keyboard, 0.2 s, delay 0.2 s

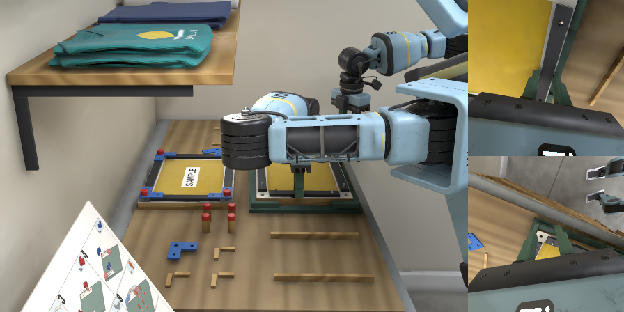R 331 537 1453, 0 100 0, 56 0 -83, 35. L 157 593 1182, 1 100 0, -3 0 -100, 26. Base. Camera 655, 0 39 92, 100 1 0

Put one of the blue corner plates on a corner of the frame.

L> r4 z15
